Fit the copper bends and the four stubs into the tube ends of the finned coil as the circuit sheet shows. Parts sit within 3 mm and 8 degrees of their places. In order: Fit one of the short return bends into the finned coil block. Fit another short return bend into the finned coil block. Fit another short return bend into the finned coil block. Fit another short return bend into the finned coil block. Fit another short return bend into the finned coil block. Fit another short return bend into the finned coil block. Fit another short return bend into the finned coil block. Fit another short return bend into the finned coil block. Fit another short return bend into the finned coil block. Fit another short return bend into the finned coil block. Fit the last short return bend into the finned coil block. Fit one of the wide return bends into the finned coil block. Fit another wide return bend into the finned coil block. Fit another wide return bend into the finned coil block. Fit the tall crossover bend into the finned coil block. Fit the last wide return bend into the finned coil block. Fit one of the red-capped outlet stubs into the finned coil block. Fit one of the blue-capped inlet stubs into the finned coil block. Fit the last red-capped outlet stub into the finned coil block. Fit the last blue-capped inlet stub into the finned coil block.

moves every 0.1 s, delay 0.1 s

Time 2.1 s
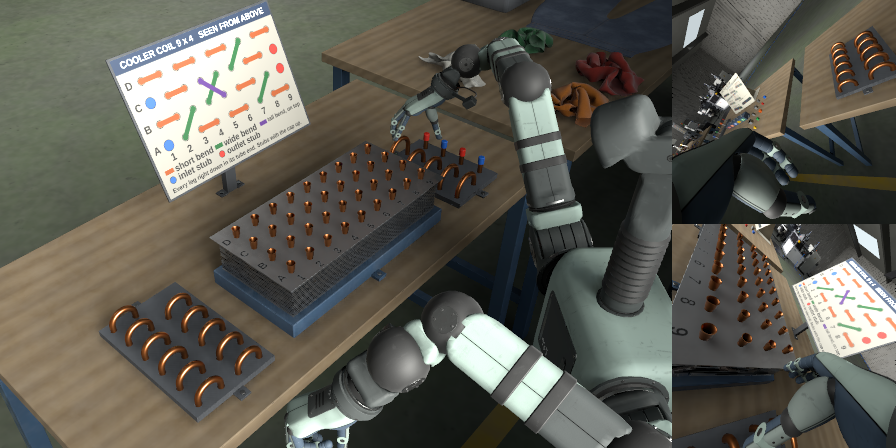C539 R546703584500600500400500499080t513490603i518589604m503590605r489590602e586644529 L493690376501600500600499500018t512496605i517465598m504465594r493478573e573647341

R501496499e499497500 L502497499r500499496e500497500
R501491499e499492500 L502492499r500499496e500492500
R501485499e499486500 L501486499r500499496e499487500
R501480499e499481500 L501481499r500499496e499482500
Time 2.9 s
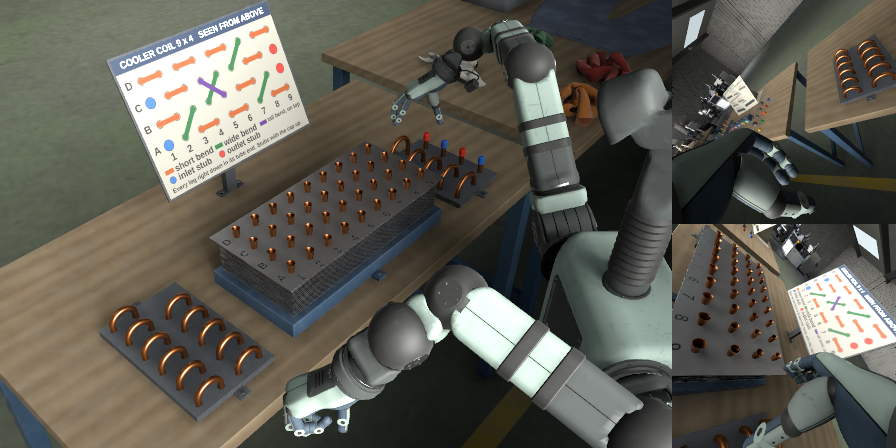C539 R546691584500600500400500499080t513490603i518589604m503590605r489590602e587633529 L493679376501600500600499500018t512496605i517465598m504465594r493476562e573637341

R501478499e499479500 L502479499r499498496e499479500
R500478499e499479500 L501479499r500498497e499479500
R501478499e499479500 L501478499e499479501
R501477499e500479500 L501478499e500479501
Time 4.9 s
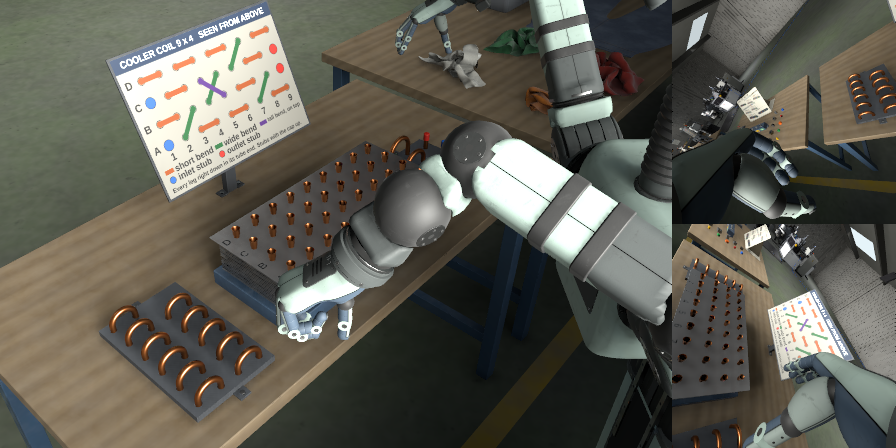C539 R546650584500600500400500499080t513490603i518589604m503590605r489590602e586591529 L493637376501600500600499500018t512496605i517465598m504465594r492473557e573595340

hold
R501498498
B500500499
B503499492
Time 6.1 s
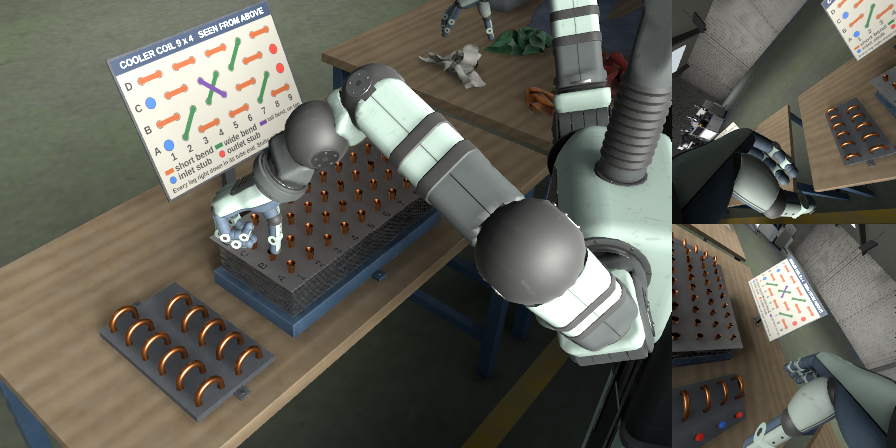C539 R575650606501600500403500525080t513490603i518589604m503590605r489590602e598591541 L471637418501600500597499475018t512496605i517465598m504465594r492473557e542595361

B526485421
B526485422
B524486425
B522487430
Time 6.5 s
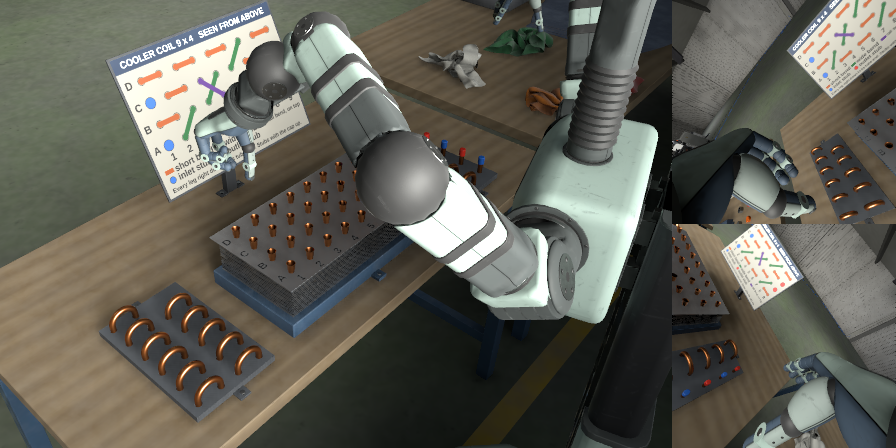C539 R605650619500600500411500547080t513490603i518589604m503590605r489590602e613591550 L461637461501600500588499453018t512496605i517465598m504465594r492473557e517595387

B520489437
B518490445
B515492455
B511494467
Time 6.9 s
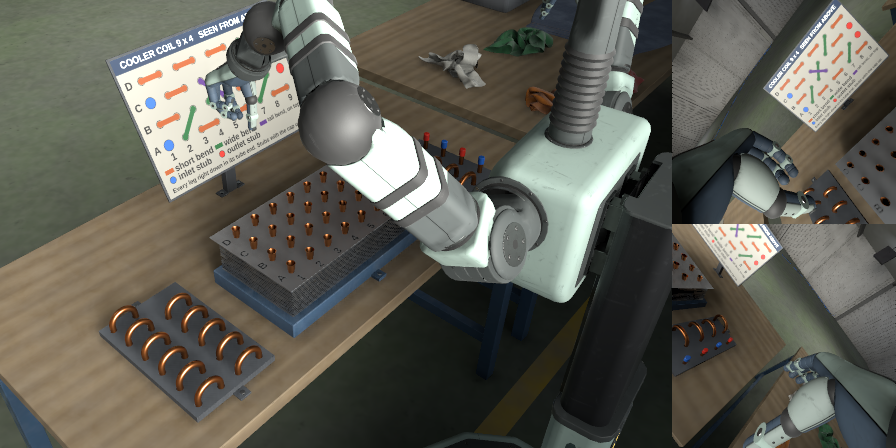C539 R631650624500600500421500562080t513490603i518589604m503590605r489590602e627591555 L461637494501600500578499438018t512496605i517465598m504465594r492473557e502595413

B507497480
B503499491
hold
hold
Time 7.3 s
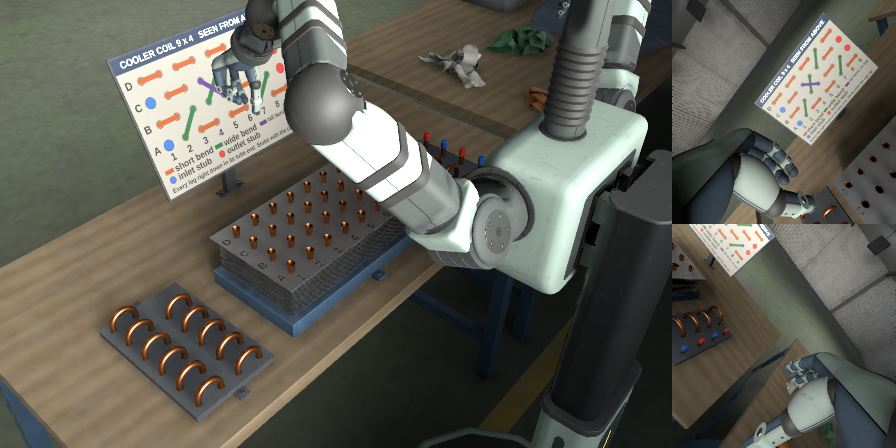C539 R638650624500600500425500566080t513490603i518589604m503590605r489590602e632591555 L461637504501600499575499434018t512496605i517465598m504465594r492473557e497595423

hold
hold
hold
R492500498e494496496 L500501491t500502500
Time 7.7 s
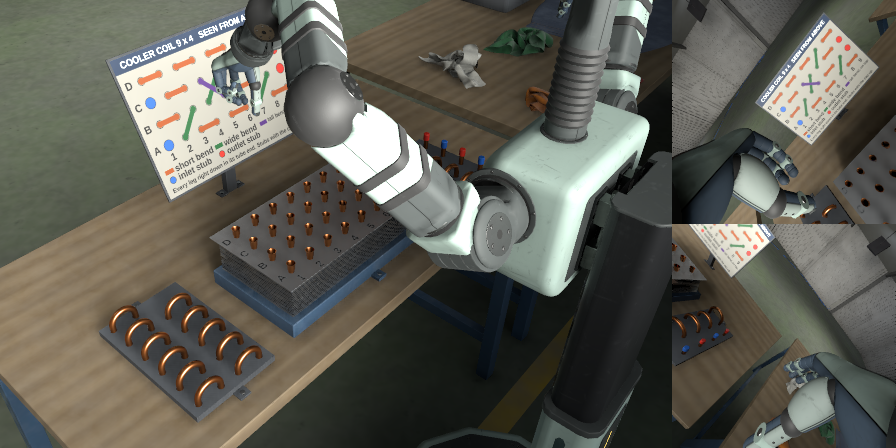C539 R638650624501600500425500566080t513490603i518589604m503590605r489590602e632591556 L461637503501600500575499434018t512496605i517465598m504465594r492473557e497595423

R482500494e486491492 L500504481
R468502489e473489492 L498511468501500499500
R457506487 L497519459
R450511487 L497528457502500498500
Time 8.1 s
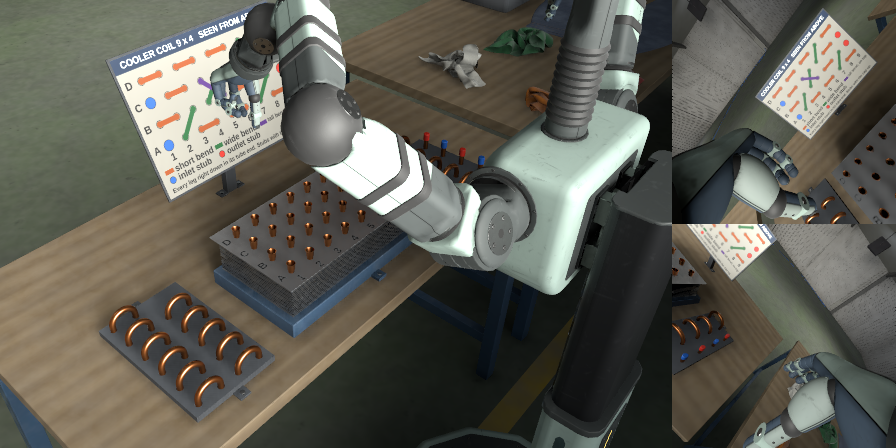C539 R629652622500600500425500566080t513490603i518589604m503590605r489590602e626588553 L461640494501600500575499434019t512497605i517465598m504465594r492473557e496598416

R448514488 L498534460502500498500
R449518489 L500539464502500498500
R451520489 L501541468502500498500
R452522489 L501544470502500498500
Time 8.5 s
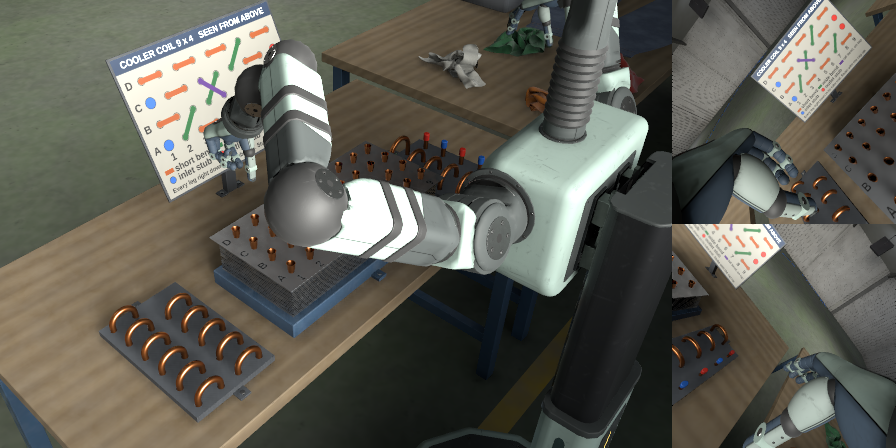C539 R606659617501600500424501565080t513490603i518589604m503590605r489590602e607586550 L460656478504600503575499434019t512497605i517465598m504465594r492473557e493611399

R452523489 L500545472502500498500
R452524490 L500547475502501498500
R453524490500499501500 L500548478502501498500e500556481
R456525490 L500549479502500498500
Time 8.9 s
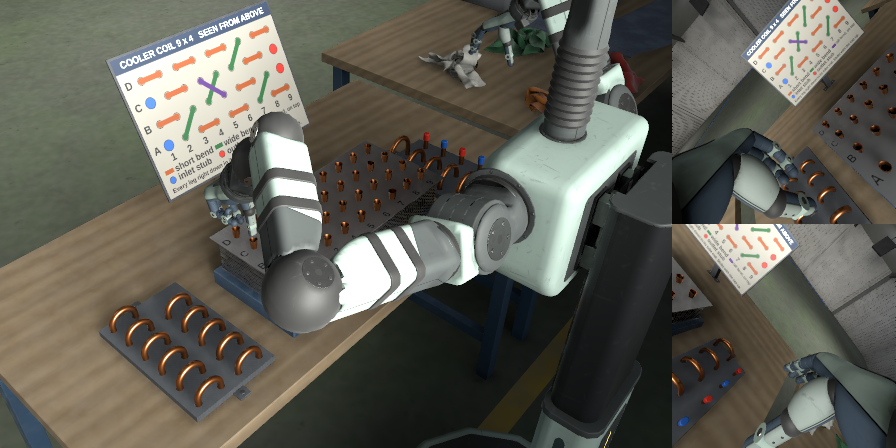C539 R585669612501600500424501565080t513490603i518589604m503590605r489590602e591589546 L460675467507600507575499433019t512497605i517465598m504465594r492473557e491632386

R460524492e467515494 L500550480502500498500
R470518494 L501549483502500498500
R481512496 L501550485501500498500e518537486
R492506498 L501551487501500498500e519530488
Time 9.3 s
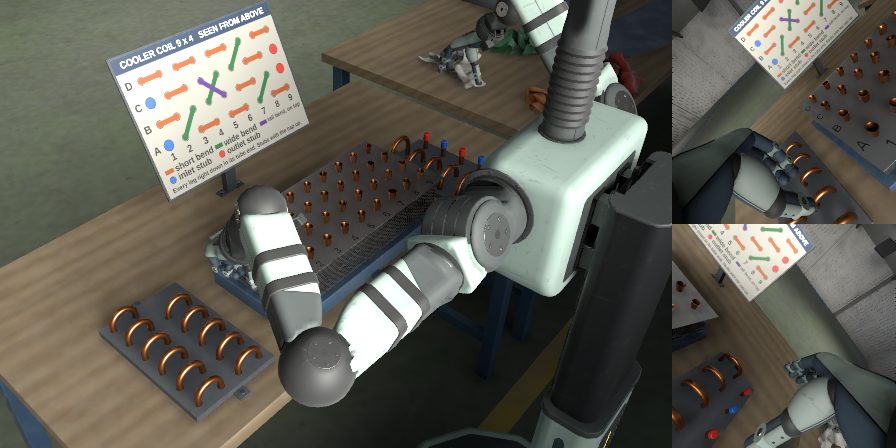C539 R570678609500600500424500565080t513490603i518589604m503590605r489590602e578594544 L459697459510599510575499433019t512497605i517465598m504465594r492473557e496655379

R499502499 L501551489502500498500e519526490
L501548491e517521492
L501544494501500499500e513517495
L501534497e508511497
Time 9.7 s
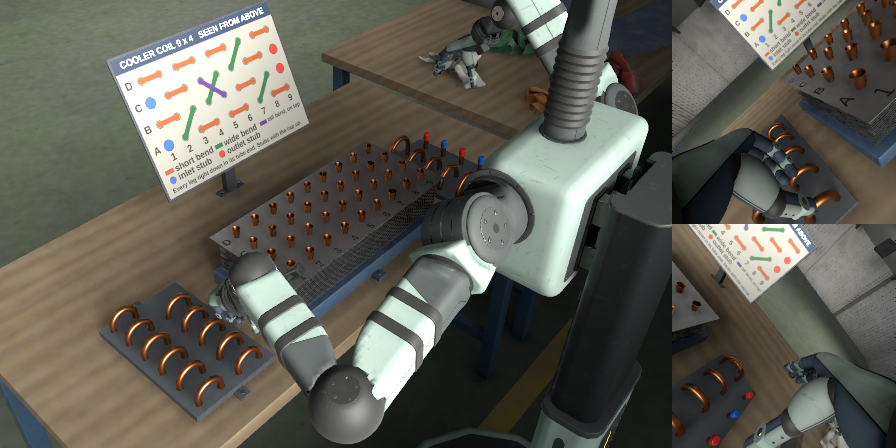C539 R568679608500600500424500565080t513490603i518589604m503590605r489590602e577595543 L460718455513598512574498433019t512497605i517465598m504465594r492473557e504667374

L501522499
L502510500
L502502500
hold
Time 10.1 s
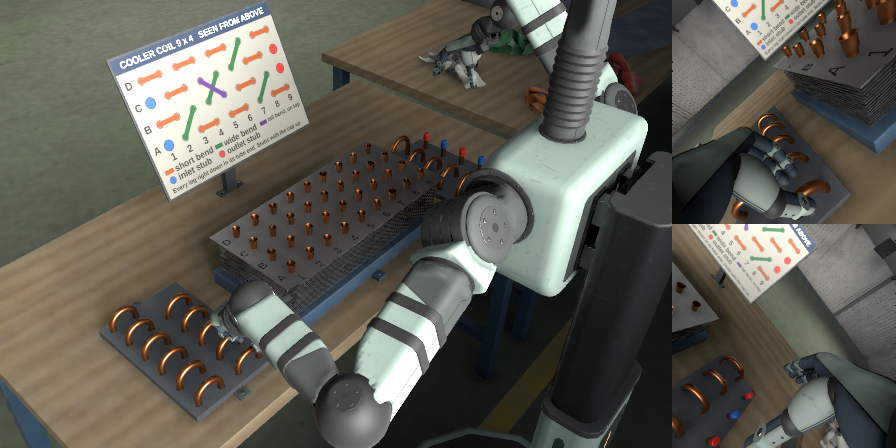C539 R568679608500600500424500565080t513490603i518589604m503590605r489590602e577595543 L460727454514598512574498433019t512497605i517465598m504465594r492473557e506670374

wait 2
L501499500
R502499500 L501499501
R503499500 L502498502
L502498501
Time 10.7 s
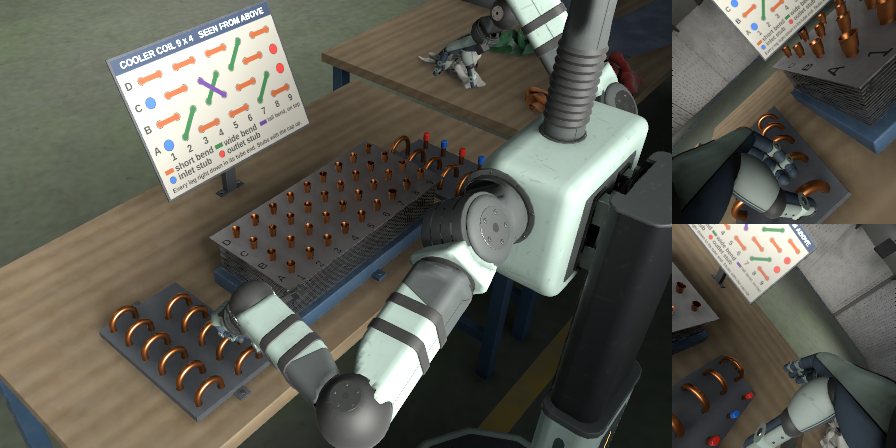C539 R568679608500600500424500565080t513490603i518589604m503590605r489590602e577595543 L460727454514598512574498433019t512497605i517465598m504465594r492473557e506670374

hold
hold
L500501498501500500500
L499502497
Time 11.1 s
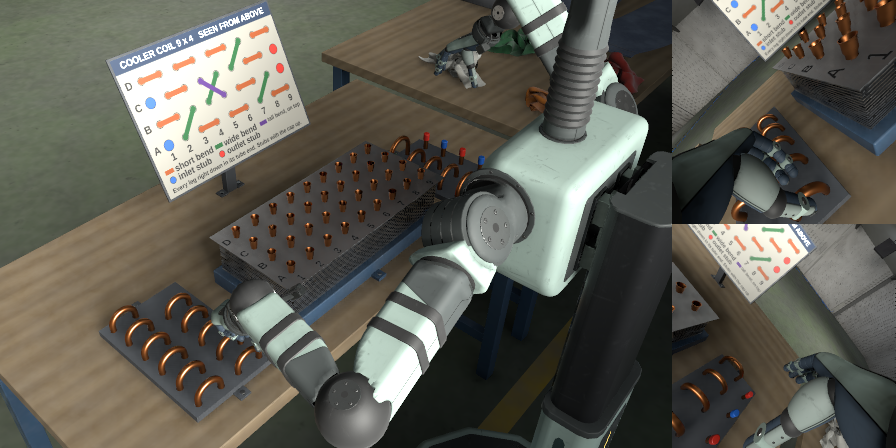C539 R569679608500600500424500565080t513490603i518589604m503590605r489590602e577595544 L460727455513598512574498433019t512497605i517465598m504465594r492473557e506670374

L499503497
L499503497
L500507497
L502509498
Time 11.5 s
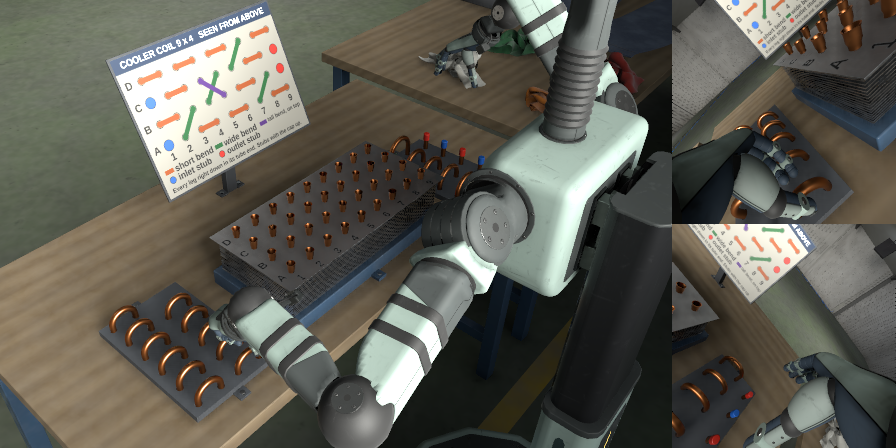C539 R568679608500600500424500565080t513490603i518589604m503590605r489590602e577595544 L459728453513598513574499433019t512497605i517465598m504465594r492473557e507671374

L503508499
L503505499
L502502499
L502500499
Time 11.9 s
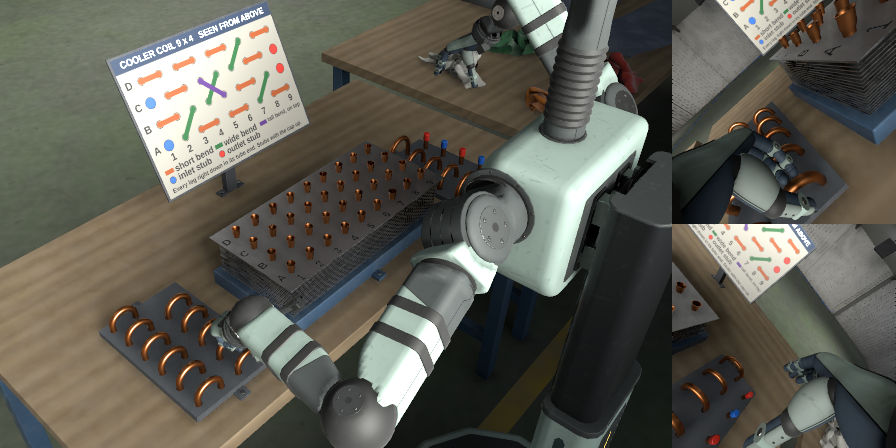C539 R568679608500600500424500565080t513490603i518589604m503590605r489590602e577595544 L459732453514598513574499433019t512497605i517465598m504465594r492473557e508672374

hold
hold
Lt500489500
Lt500486500
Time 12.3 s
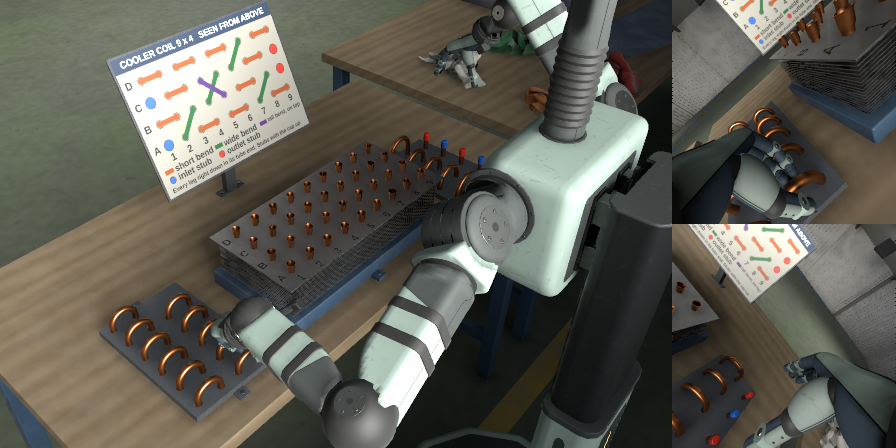C539 R568679608500600500424500565080t513490603i518589604m503590605r489590602e577595544 L459732453514598513574499433019t512497605i517465598m504465594r492473557e508672373

Lt500487500
Lt500490499
Lt500490499i500500499
Li500500499m500501499
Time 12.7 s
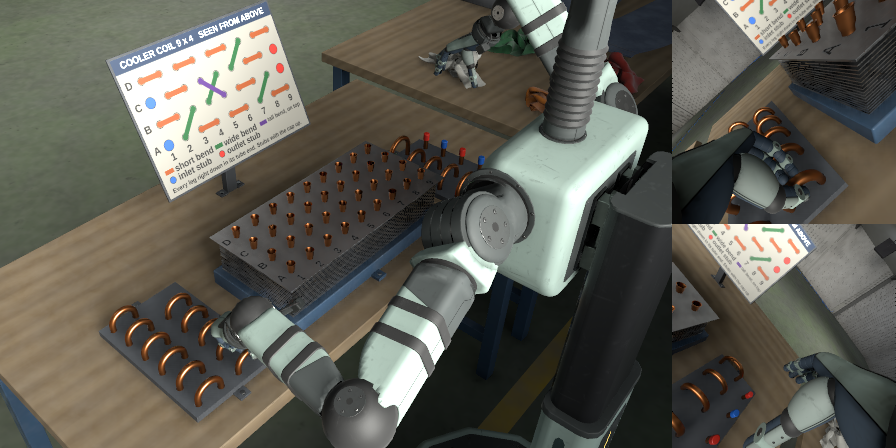C539 R568679608500600500424500565080t513490603i518589604m503590605r489590602e577595544 L459732453514598513574499433007t512485605i517465598m504464594r492473557e508672373

Lt499492500m501503499
Lt499494500i499502498
Lt498494500i499504497
Lt499493500m501504497
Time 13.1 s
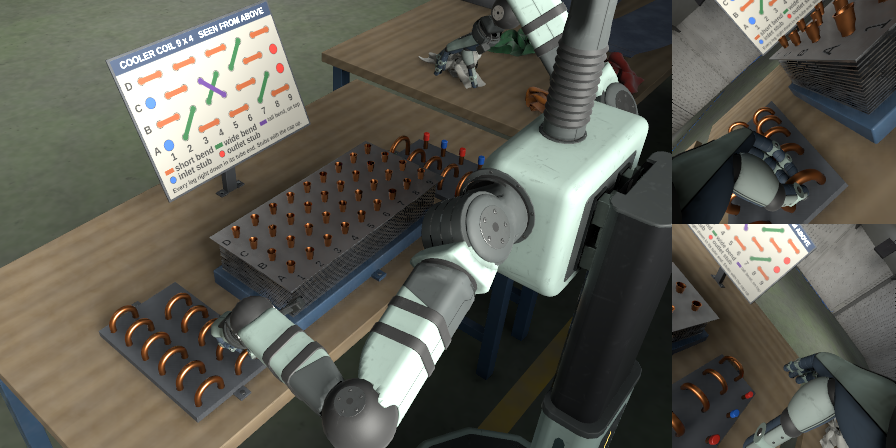C539 R569679608500600500424500565080t513490603i518589604m503590605r489590602e577595544 L459732453513598513574499433007t512484605i517464597m504464595r492473557e508672373

hold
hold
L501494500
L501487500
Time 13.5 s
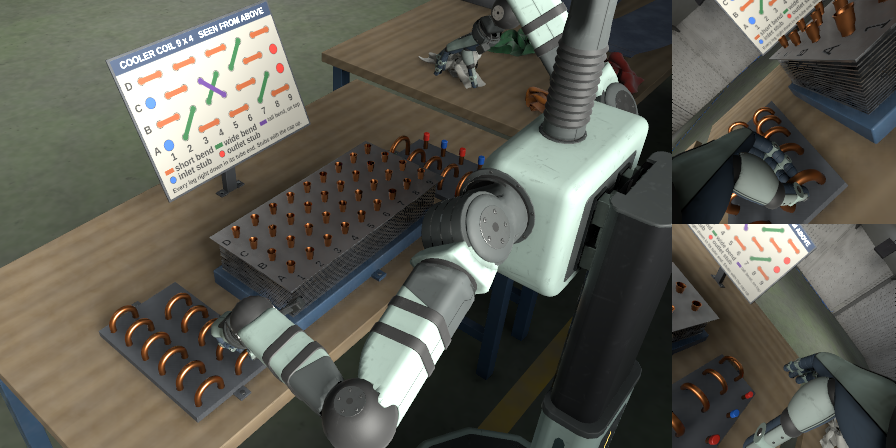C539 R569679608500600500424500565080t513490603i518589604m503590605r489590602e577595544 L459732453514598513574498433006t511484606i517465597m504465595r492473557e508672373

L501476500
L502466501
L504455505501500500500
L506448509
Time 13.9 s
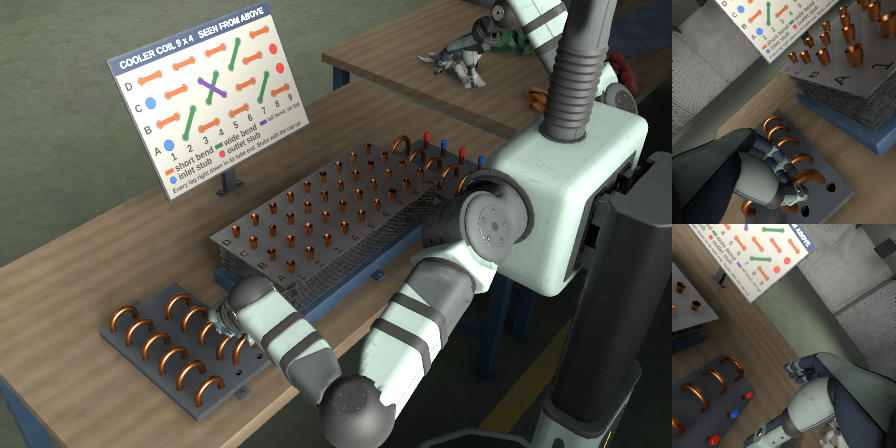C539 R568679608500600500424500565080t513490603i518589604m503590605r489590602e577595544 L459721453513598513574499433006t511484606i517465597m504465595r492473557e507669373

L509447516
L512450522
L516455530
L520460536500500501500
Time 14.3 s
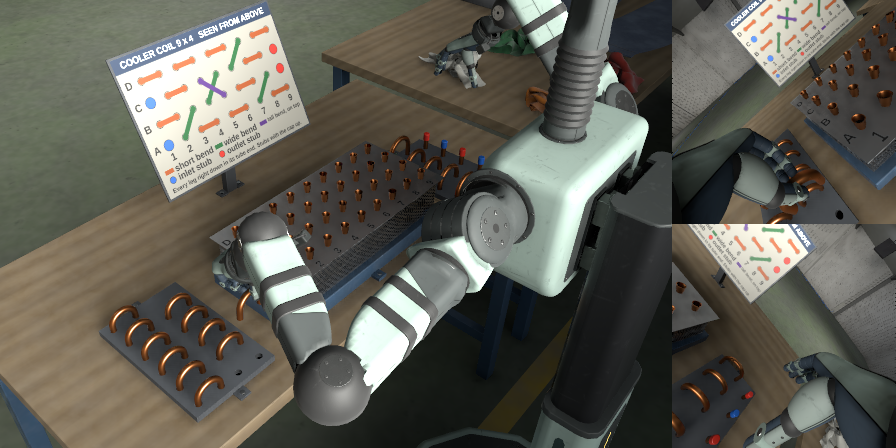C539 R568679608500600500424500565080t513490603i518589604m503590605r489590602e577595544 L463699461513598514575499433006t511484606i517465597m504465595r492473557e500660376

L523467540
L525473543
L528479545
L530484547
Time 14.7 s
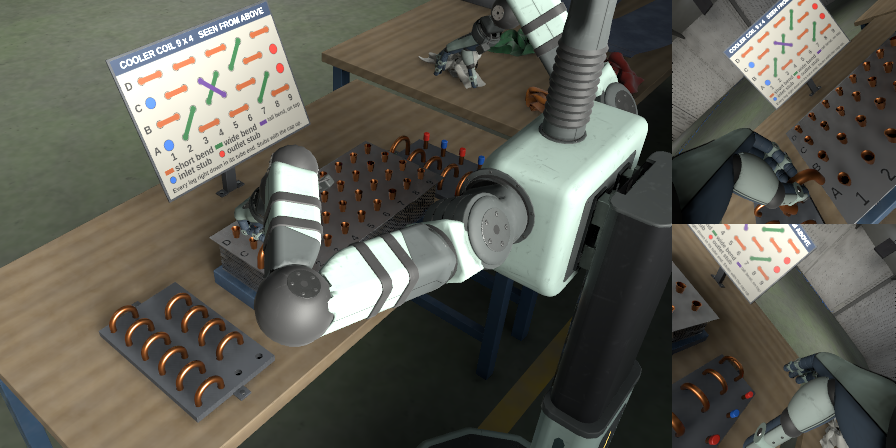C539 R568679608500600500424500565080t513490603i518589604m503590605r489590602e577595543 L472686478512598513574500433006t511484606i517465597m504465595r492473557e489638387

L531488547
L533491547
L534493546
L534495546
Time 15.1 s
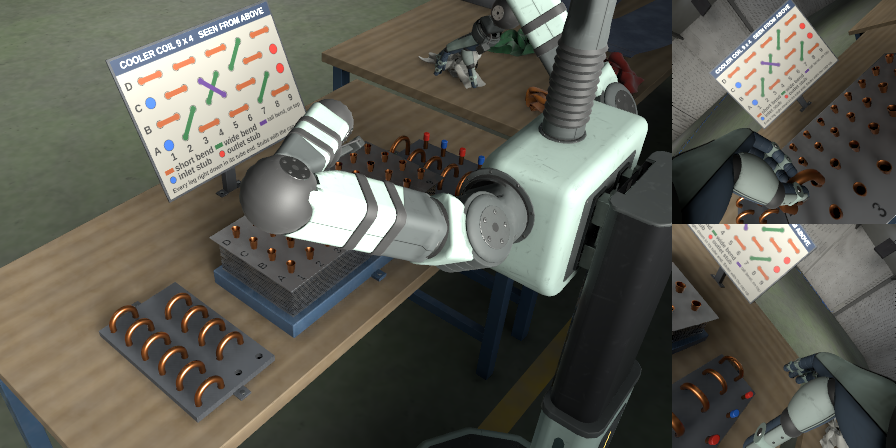C539 R568679608500600500424500565080t513490603i518589604m503590605r489590602e577595543 L485682498513598513574499433006t511484606i517465597m504465595r492473557e485616409

L535497545
L537499544
L537500543501499501500e519485564
L538501542
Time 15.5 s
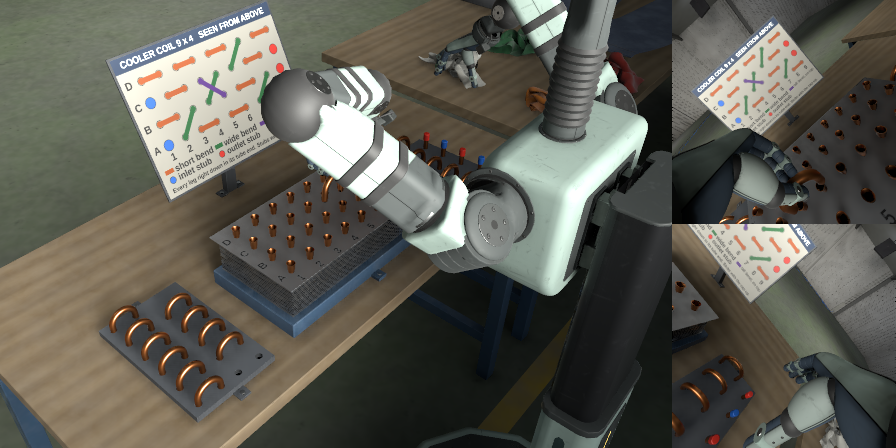C539 R569679609500600500424500565080t513490603i518589604m503590605r489590602e577595543 L500681518513598513575500433006t511484606i517465597m504465595r492473557e489602437

L539502542
L539503541
L539505539
L540506538
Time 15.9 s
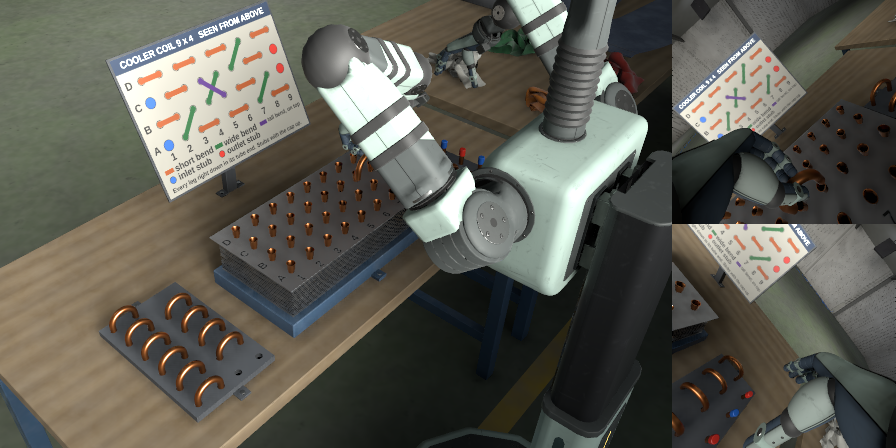C539 R569679609500600500424500565080t513490603i518589604m503590605r489590602e577595543 L516683536512598514575500434006t511484606i517465597m504465595r492473557e501599462

L540508537e532511544
L540510535e532515540
L535514529
L528516521
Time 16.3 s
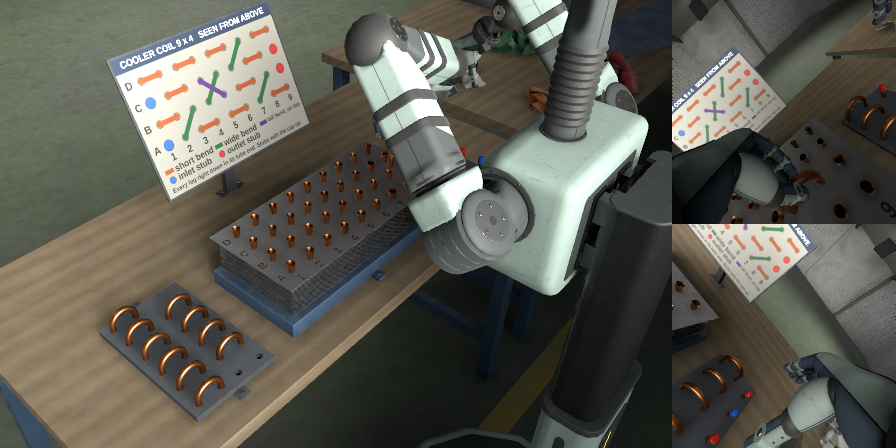C539 R569680609500600500424500565080t513490603i518589604m503590605r489590602e577595543 L533687553512598514575500434006t511484606i517465597m504465595r492473557e515602481

L517516511
L506514504
L500509500
hold
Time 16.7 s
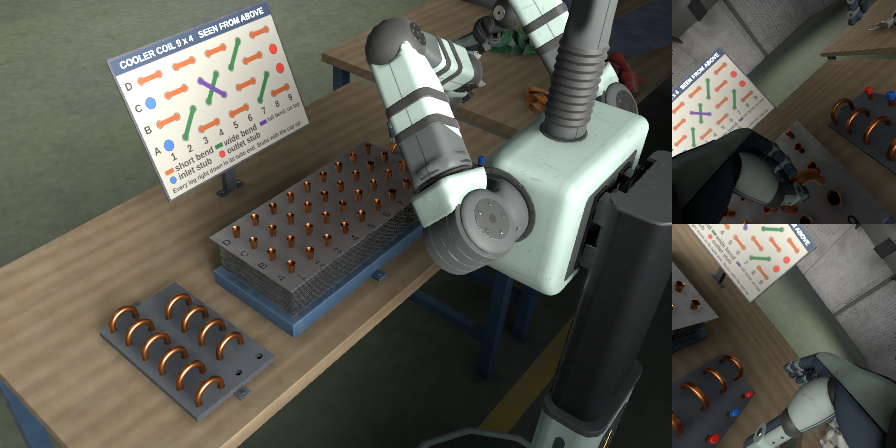C539 R569679609500600500424500565080t513490603i518589604m503590605r489590602e577595543 L539694558512598514575500434006t511484606i517465597m504465595r492473557e523608489

L500499498
hold
hold
hold
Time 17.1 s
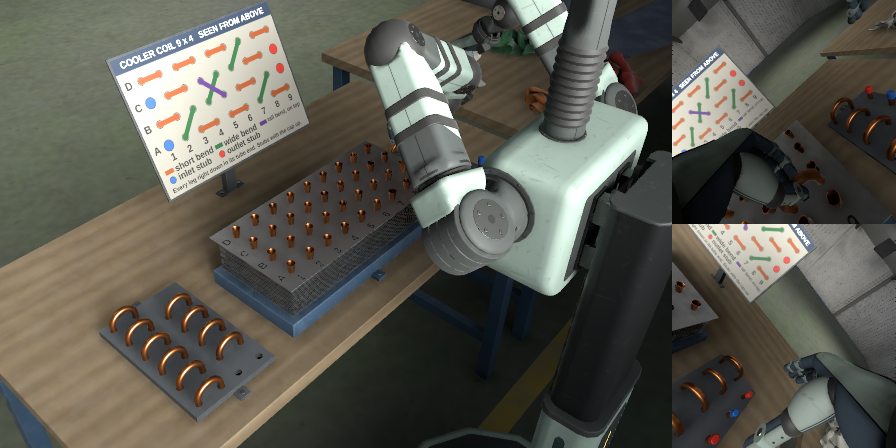C539 R569679609500600500424500565080t513490603i518589604m503590605r489590602e577595543 L539694558512598514575500434006t511484606i517465597m504465595r492473557e523608489

L500499497
L499499496
hold
hold
hold
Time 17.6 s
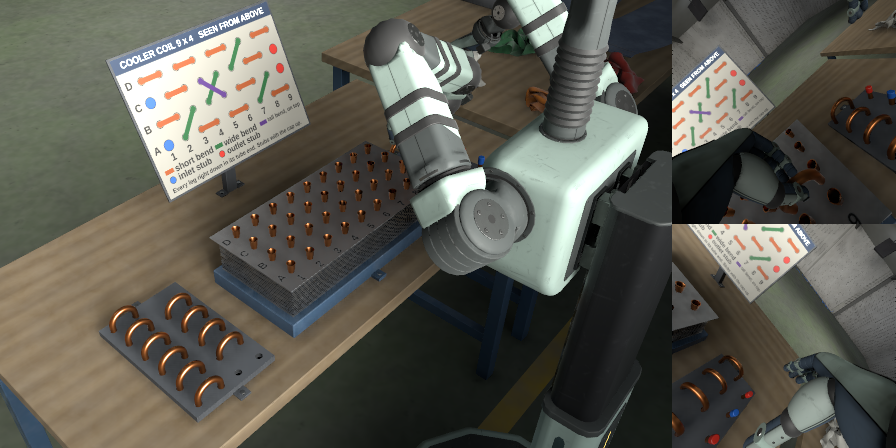C539 R569679609500600500424500565080t513490603i518589604m503590605r489590602e577595543 L539694557512598514575500434006t511484606i517465597m504465595r492473557e523608489

L502500496500503498500
L504500494500506496500
L505500493499507494500
L505500493499506494500
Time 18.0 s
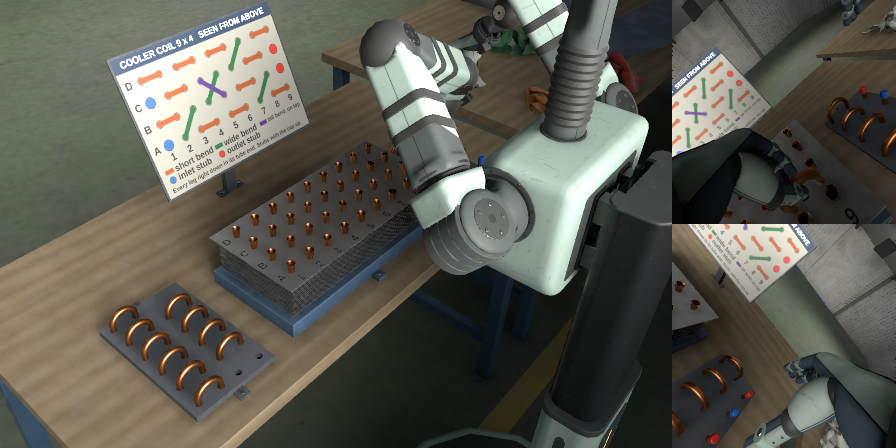C539 R569679609500600499424500565080t513490603i518589604m503590605r489590602e577595543 L540694556515598513572498431006t511484606i517465597m504465595r492473557e520608488

hold
hold
hold
hold
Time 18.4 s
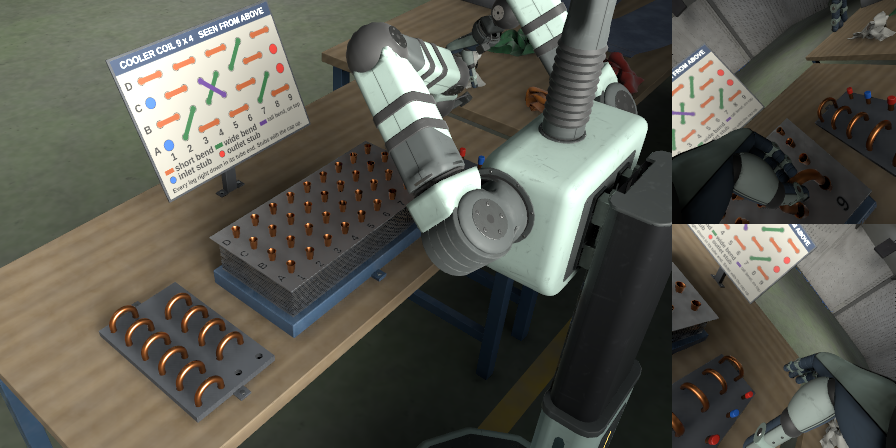C539 R569679609500600500424500565080t513490603i518589604m503590605r489590602e577595543 L541694555521597512568494427006t511484606i517465597m504465595r492473557e516608486

hold
L499503497501501500500
L499506497
L500506498501500500500
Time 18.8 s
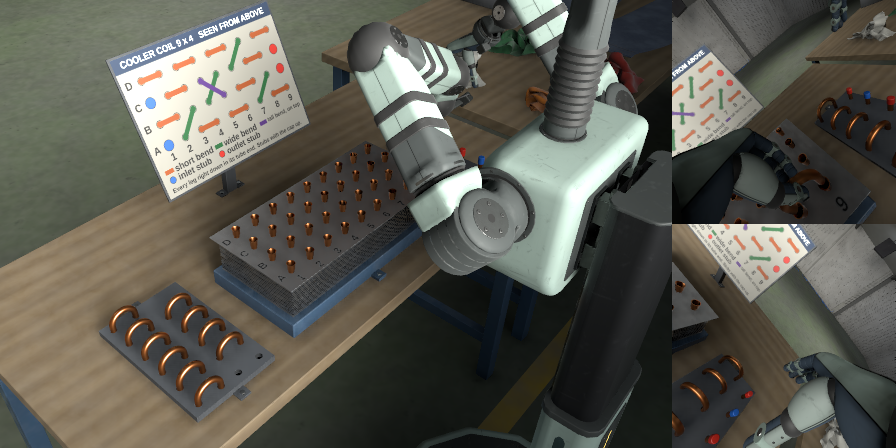C539 R569679609500600500424500565080t513490603i518589604m503590605r489590602e577595543 L541695555521597512568494427006t511484606i517465597m504465595r492473557e516608486

L501505499
L501506498
L500507498
L500507498
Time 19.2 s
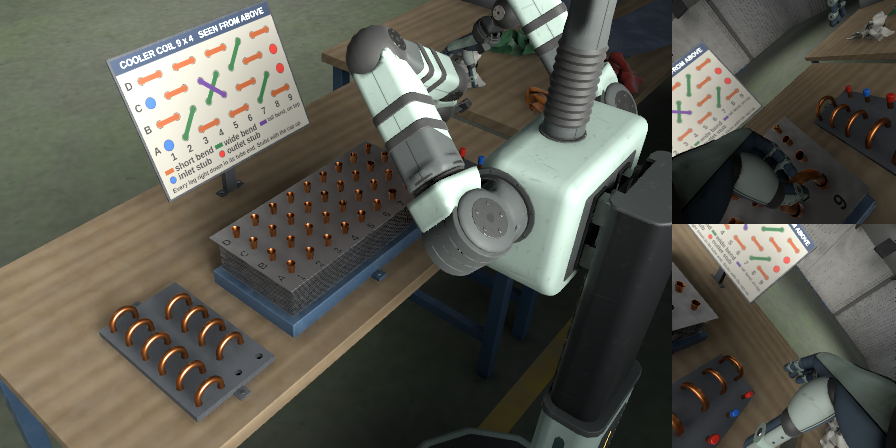C539 R569679609500600500424500565080t513490603i518589604m503590605r489590602e577595543 L541698555521597513568495427006t511484606i517465597m504465595r492473557e516610487

L500506499500500499500
L499504500498500497500
L498501500497500496500
L498500499497500497500
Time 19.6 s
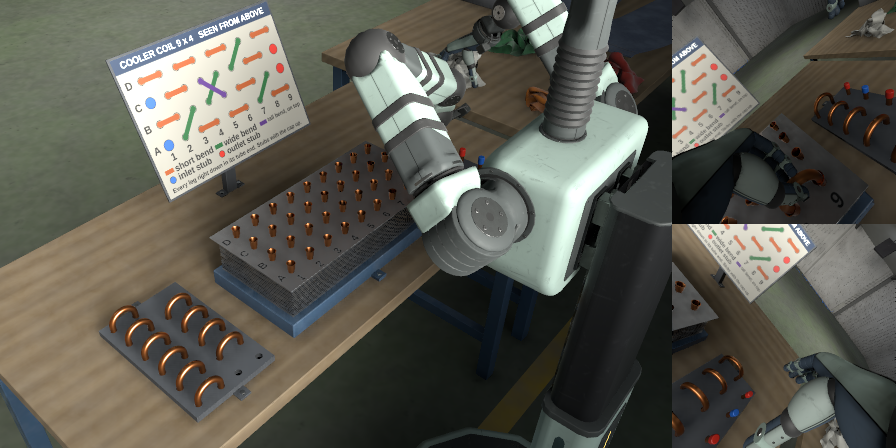C539 R569679609500600500424500565080t513490603i518589604m503590605r489590602e577595543 L541701555523597511568493427006t511484606i517465597m504465595r492473557e515612488

hold
hold
hold
Lt500505499i500501500m500500499
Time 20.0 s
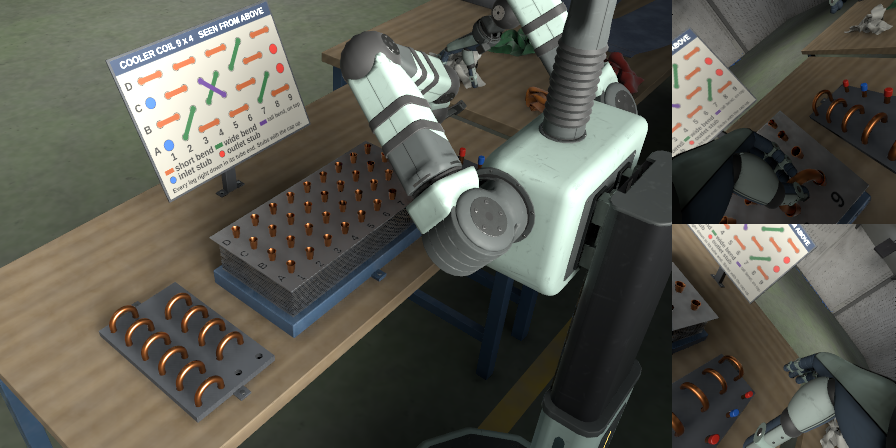C539 R569679609500600500424500565080t513490603i518589604m503590605r489590602e577595543 L541701555525596509568489427006t511484606i517465596m504465595r492473557e514612488

Lt502510500i500502500
Lt505513499i500503499m500501498
Lt505513499i500501500m500500499
Lt500511498i500499501m500500501
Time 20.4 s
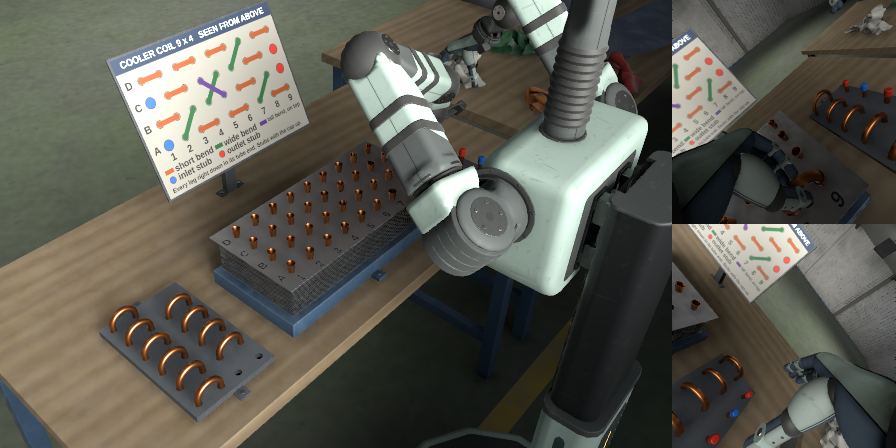C539 R569679609500600500424500565080t513490603i518589604m503590605r489590602e577595543 L541701555525596509568489427014t513493606i517467596m504465593r492473557e514612488

Lt497506499i500498501
Lt497502499m500500501
Lt498499500
Lt499498500
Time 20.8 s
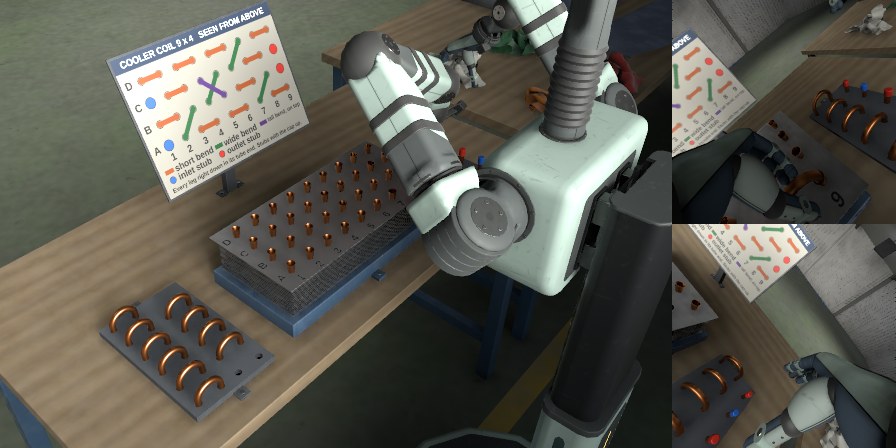C539 R569679609500600500424500565080t513490603i518589604m503590605r489590602e577595543 L541701555525596509568489427024t513502604i517466597m504465594r492473557e514612488

Lt500496500
hold
hold
L500491499t500498500
L499483498
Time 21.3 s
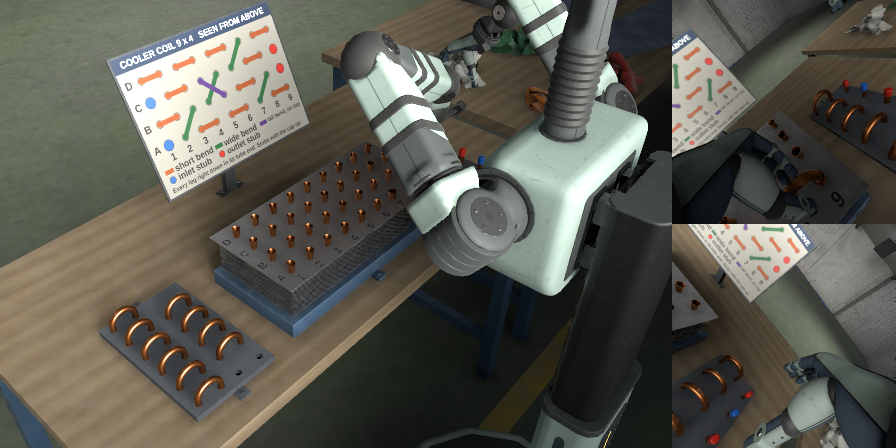C539 R569679609500600500424500565080t513490603i518589604m503590605r489590602e577595543 L541701555525596509568489427020t512498604i517466597m504465594r492473557e514612488

L494479494
L486480489
L472483482
L459486475500499500500e468494468
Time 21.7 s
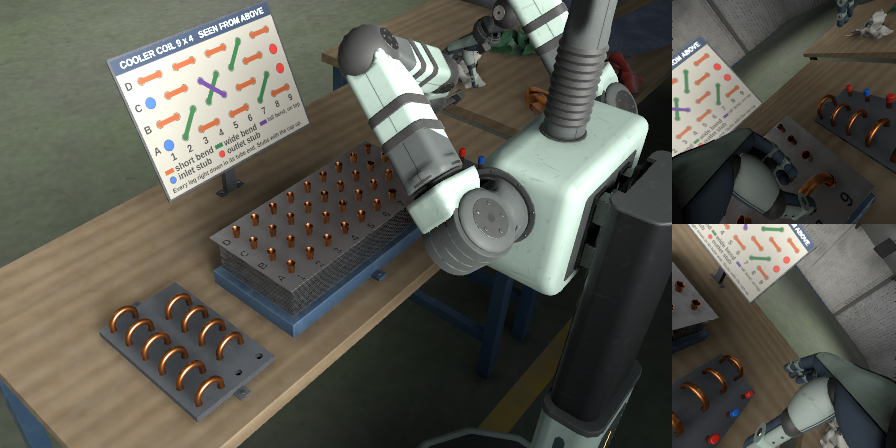C539 R569679609500600499424500565080t513490603i518589604m503590605r489590602e577595543 L538693553525596509568489427018t512497604i517466597m504465594r492473557e512607483

L452491471500499501500e464498464
L451494470
L451496470500499501500
L452497470500499502500
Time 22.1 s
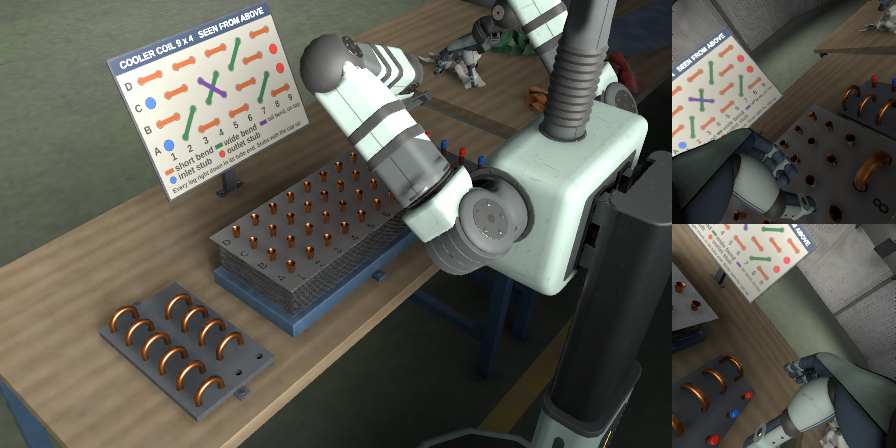C539 R569679609500600500424500565080t513490603i518589604m503590605r489590602e577595543 L519689542524597509568490428018t512497604i517466597m504465594r492473557e498605467

L452499470501499502500
L451500470
L450502470500499501500e479514458
L450503470500498502500e482516460
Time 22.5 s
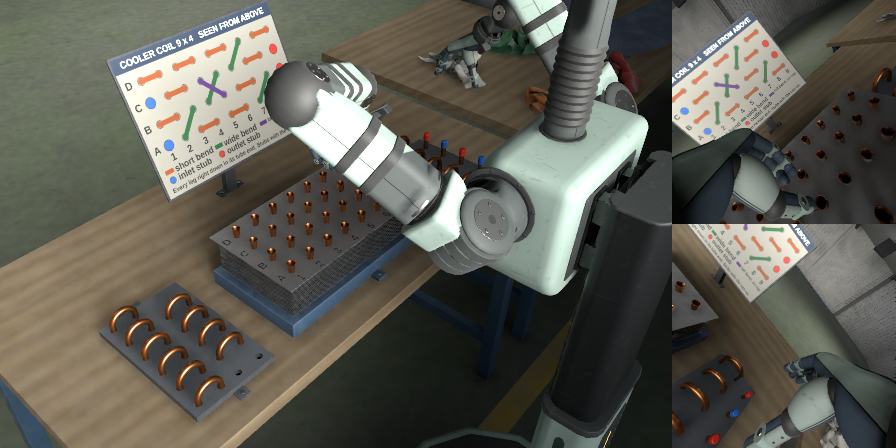C539 R569679609500600499424500565080t513490603i518589604m503590605r489590602e577595543 L498689530522597511569492428018t512497604i517466597m504465594r492473557e488607449

L451505471e485518462
L452506471500499502500
L452507471500498502500
L452508471
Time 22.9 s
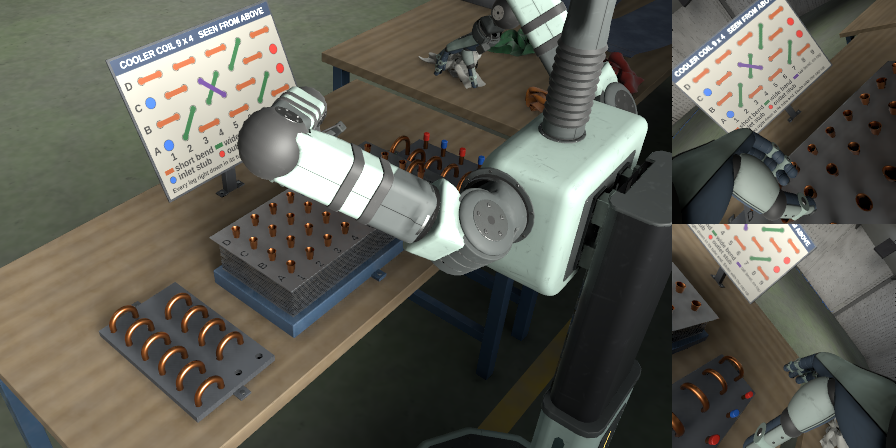C539 R569679609500600500424500565080t513490603i518589604m503590605r489590602e577595543 L476691518520597511571494430018t512497604i517466597m504465594r492473557e481614431

L452511471500499501500
L453513472500499502500
L453514472501499502500
L454516473501499502500
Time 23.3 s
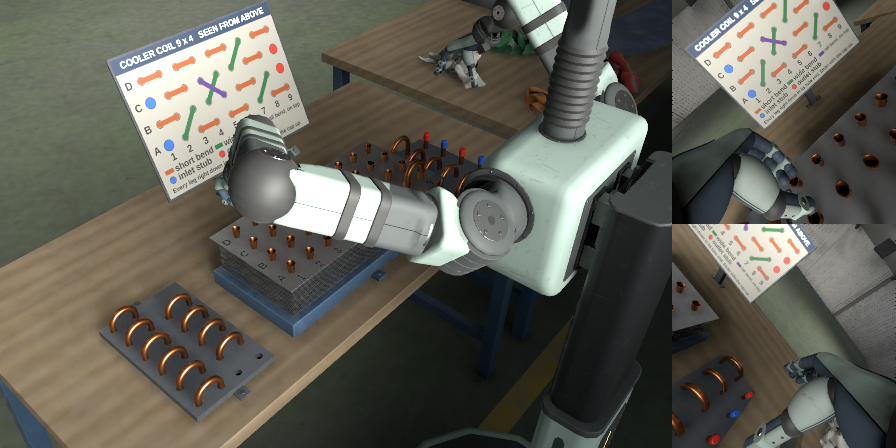C539 R569679608500600500424500565080t513490603i518589604m503590605r489590602e577595543 L456696506518598512572495431018t512497604i517466597m504465594r492473557e479621419

L455520473500498502500
L457523474e495520495
L459527476500499501500
L462532478501499501500
